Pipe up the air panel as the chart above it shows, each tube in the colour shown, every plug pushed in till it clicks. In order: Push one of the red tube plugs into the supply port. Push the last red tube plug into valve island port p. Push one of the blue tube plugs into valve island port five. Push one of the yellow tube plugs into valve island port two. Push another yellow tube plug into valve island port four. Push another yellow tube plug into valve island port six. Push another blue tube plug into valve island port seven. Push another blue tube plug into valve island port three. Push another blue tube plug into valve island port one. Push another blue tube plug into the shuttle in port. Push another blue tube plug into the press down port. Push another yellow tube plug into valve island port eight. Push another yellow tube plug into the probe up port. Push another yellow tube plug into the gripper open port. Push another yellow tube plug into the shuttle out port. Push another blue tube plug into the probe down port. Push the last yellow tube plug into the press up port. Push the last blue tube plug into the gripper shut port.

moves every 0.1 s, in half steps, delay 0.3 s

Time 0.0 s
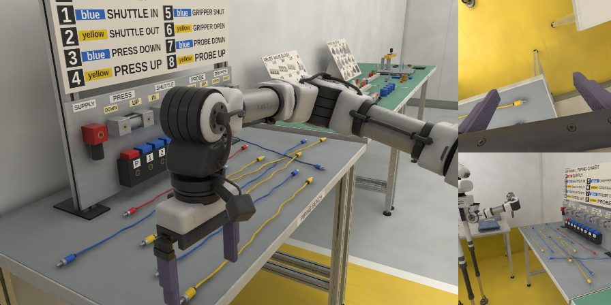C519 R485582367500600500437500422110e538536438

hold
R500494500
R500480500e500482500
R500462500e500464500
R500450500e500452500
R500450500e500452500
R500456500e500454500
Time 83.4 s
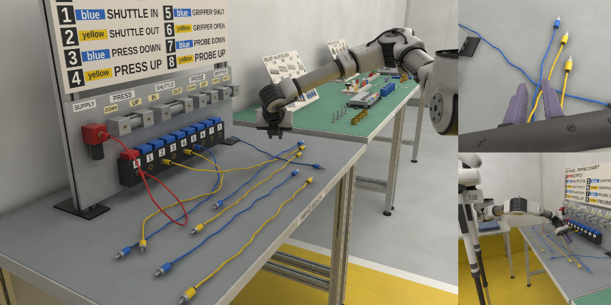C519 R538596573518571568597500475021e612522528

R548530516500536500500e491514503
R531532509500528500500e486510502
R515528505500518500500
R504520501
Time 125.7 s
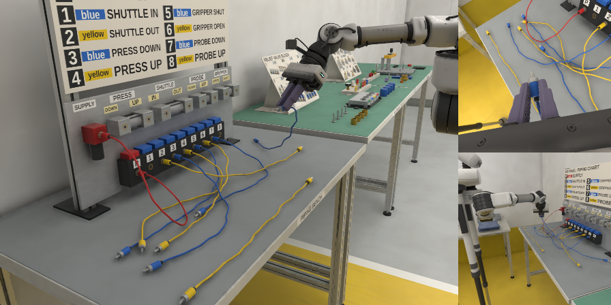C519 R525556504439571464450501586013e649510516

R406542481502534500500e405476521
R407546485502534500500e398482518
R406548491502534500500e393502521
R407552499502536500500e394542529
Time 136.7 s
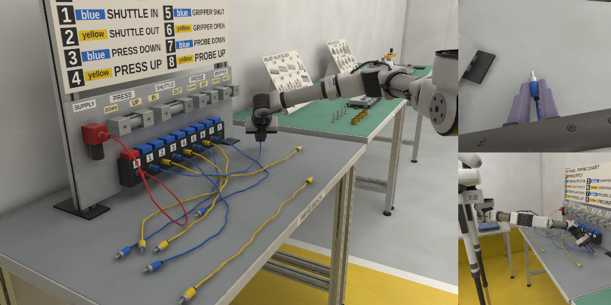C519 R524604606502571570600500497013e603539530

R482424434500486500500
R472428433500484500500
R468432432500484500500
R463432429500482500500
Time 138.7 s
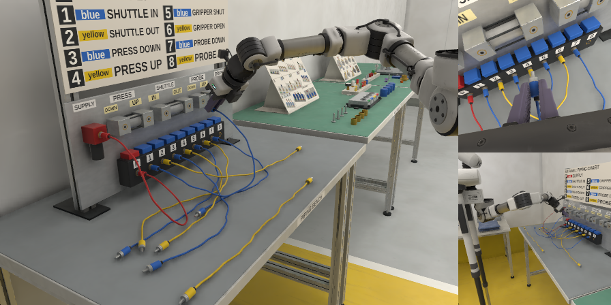C519 R477562534448571547567500574013e595516526

R437504502500486500500
R453502513
R467502515
R484500512
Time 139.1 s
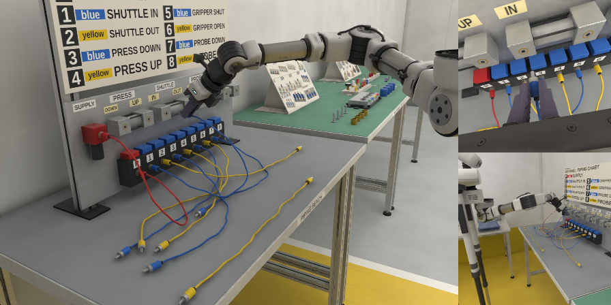C519 R461564530441572538554500584013e584519524

hold
hold
hold
hold
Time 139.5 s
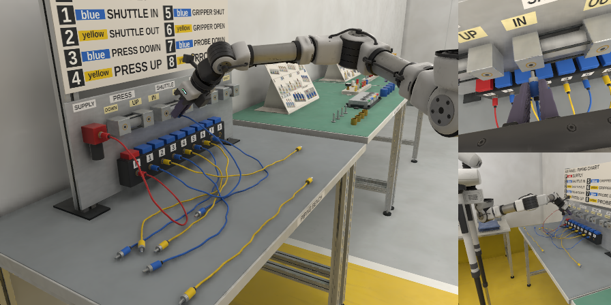C519 R457564532441571538554500584013e581521523

hold
hold
hold
hold
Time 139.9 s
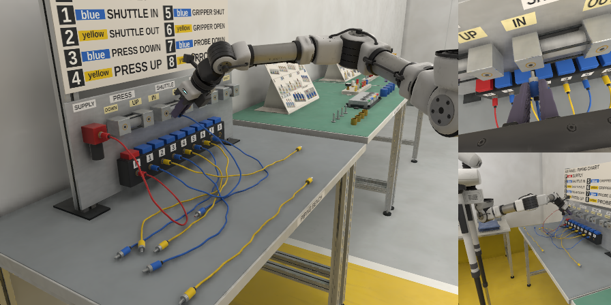C519 R457564532441571538554500584013e581520523

hold
hold
hold
R493500503
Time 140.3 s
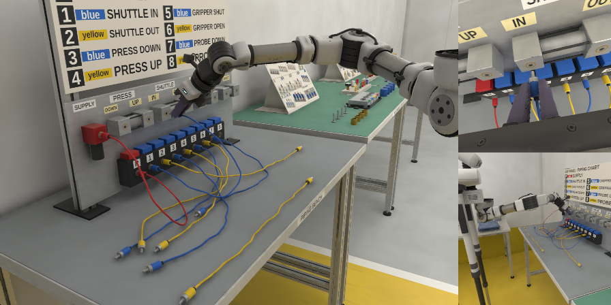C519 R457564532441571538554500584013e581520523

R487500506
R485502508
R484500510
R484500510
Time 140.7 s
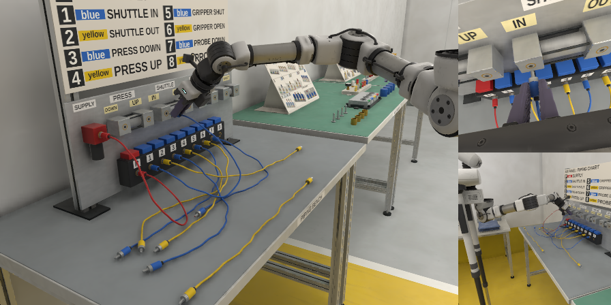C519 R456564533441571538554500584013e580521523

R484498512
R482500511
R482500513
R484500512
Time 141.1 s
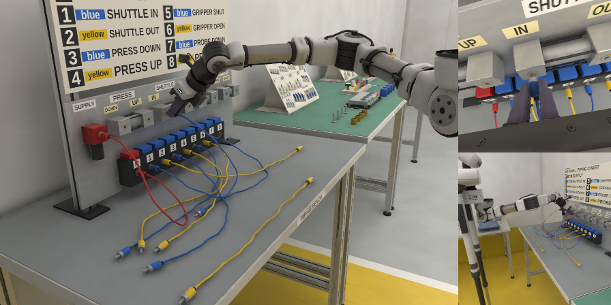C519 R453564535441572538554500584013e577522522

hold
R495500503
R502500498
hold
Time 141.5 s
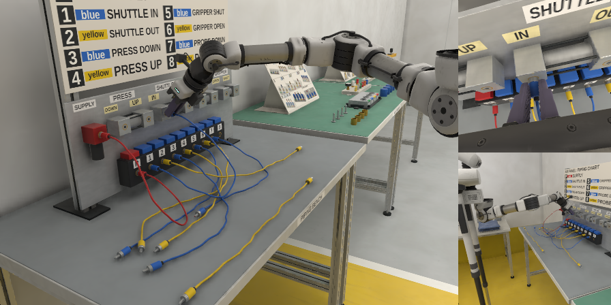C519 R452564535442572537554500584013e575522521

R502500498
R502500498
hold
hold
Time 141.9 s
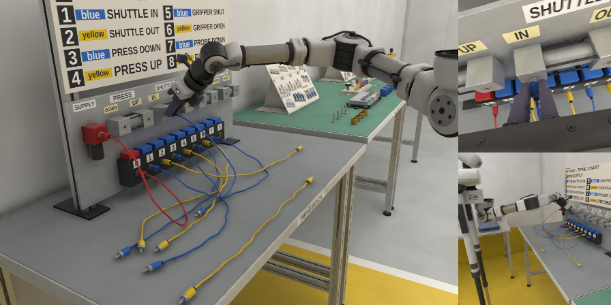C519 R452564535441571538554500584013e576522522

R502500498500500500514
R502500498500500500508
hold
hold
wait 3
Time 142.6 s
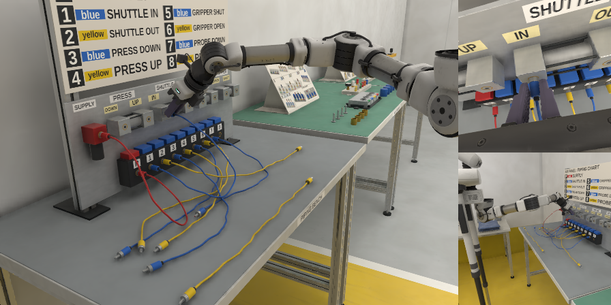C519 R452564535441571538554500584027e577522522

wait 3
R511484494
R521470481500498500500
R531464456500492500500
R531476432500484500500
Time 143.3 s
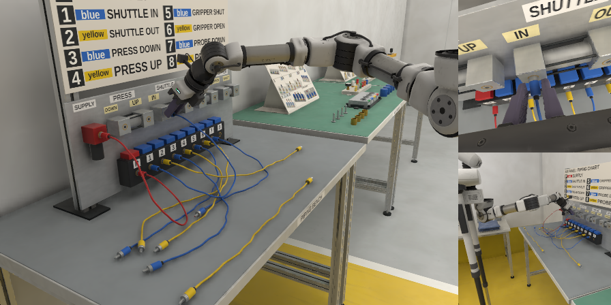C519 R452564535441571538554500584021e577521522

R522498412500476500500
R512522401500472500500
R504536397500470500500
R500542397500468500500
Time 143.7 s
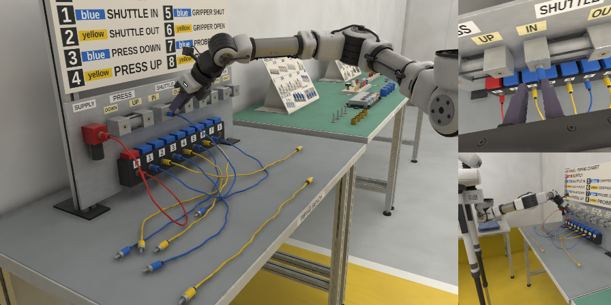C519 R458558525438571534547500588021e583518523

R498546398498468500500
R498548398498468500500e486520500
R498548400500468500500
R498548400500468500500
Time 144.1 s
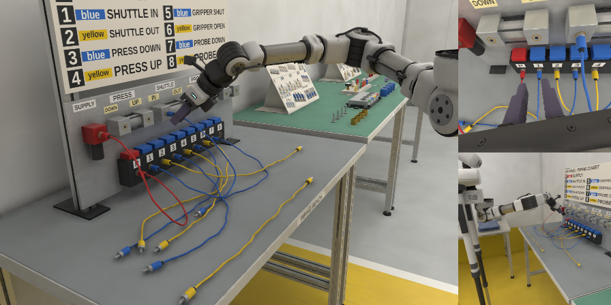C519 R459566502431571518525500597021e583522524

R496548400500468500500
R496550402500468500500
R498550400500468500500
R498548400498468500500
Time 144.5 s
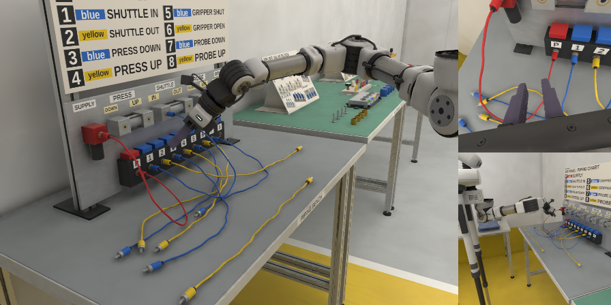C519 R459576482429571502503500600021e579527524

R498548400500468500500e462522486
R498548400500468500500
R498548400500468500500
R500548403498468500500
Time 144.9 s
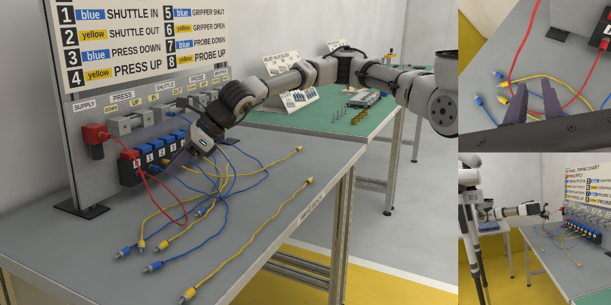C519 R458585464430571488483500599021e571533521

R500548403500468500500
R501546407500468500500
R501544417500470500500
R501540433500472500500
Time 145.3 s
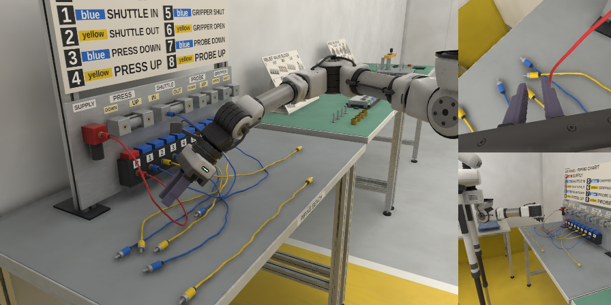C519 R458595444435571473462500592021e562539517

R501536456500478500500e475508482
R502532474498486500500
R501520492500492500500
hold
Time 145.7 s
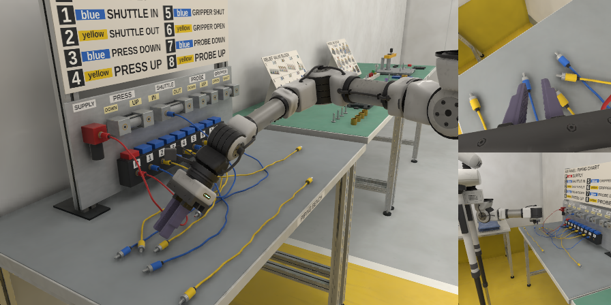C519 R458604428442571460443500582021e555543512

R500500500500500500500
hold
hold
hold
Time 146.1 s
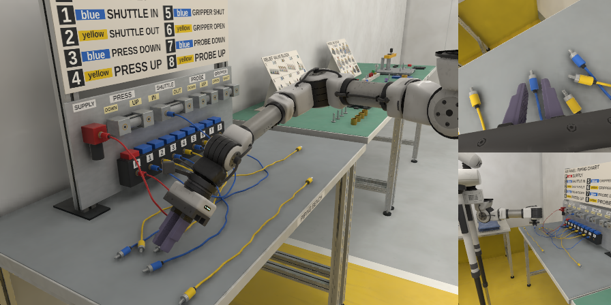C519 R458607426444571457439500580021e554543511

R491512491500498500500
R485524481
R483532479500496500500
R488532486500496500500
R493528493
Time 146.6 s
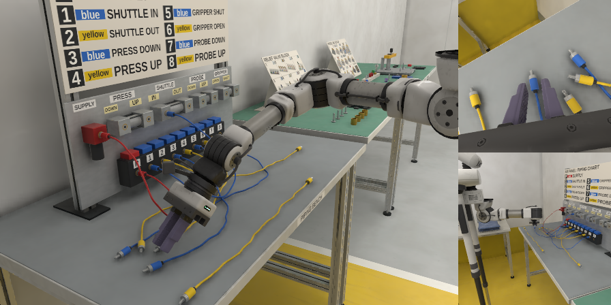C519 R457608425444571457439500579021e553545510

R498522498
R500512500
hold
hold
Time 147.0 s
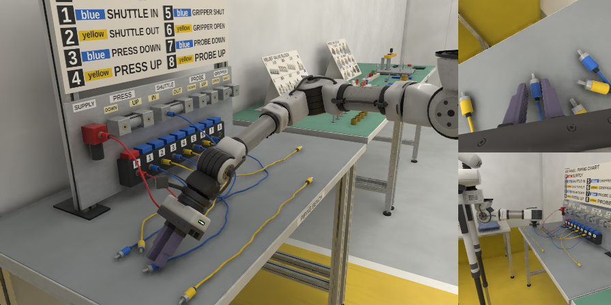C519 R455615422445571456437500578021e550549508

R500500500500500500478
hold
hold
hold
hold
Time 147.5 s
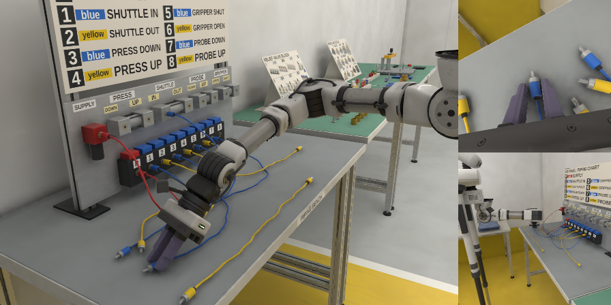C519 R455615422445571456438500578014e550549508

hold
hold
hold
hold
